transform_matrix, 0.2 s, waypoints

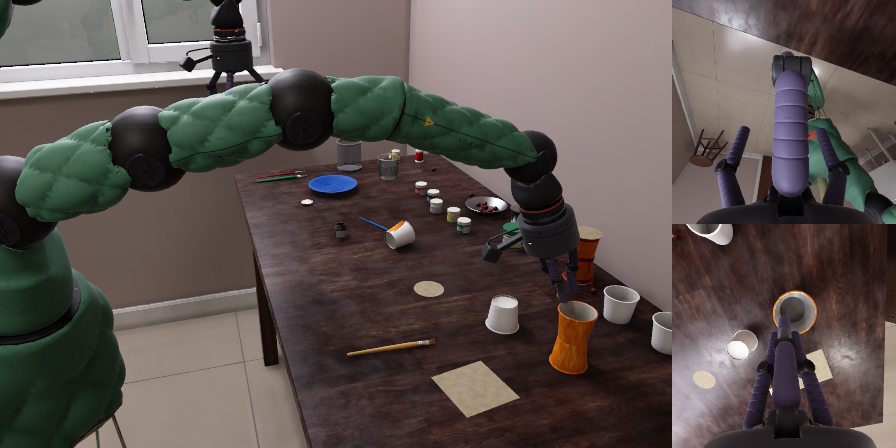R 540 -781 137, 19 -30 -94, -49 -85 17, 15. L 582 -93 348, 0 0 -100, 0 -100 0, 102. Camera -306 -861 624, 78 47 -42, 50 -86 -3
right matrix: 0.852 -0.489 0.187 0.540 -0.425 -0.855 -0.298 -0.781 0.305 0.174 -0.936 0.137; gripper: 0.015
left matrix: 1.000 0.000 -0.001 0.582 0.000 -1.000 0.001 -0.093 -0.001 -0.001 -1.000 0.348; gripper: 0.102

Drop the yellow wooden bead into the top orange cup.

right matrix: 0.849 -0.495 0.187 0.536 -0.429 -0.851 -0.304 -0.802 0.310 0.177 -0.934 0.125; gripper: 0.009
left matrix: 1.000 0.001 -0.001 0.582 0.001 -1.000 0.001 -0.092 -0.001 -0.001 -1.000 0.348
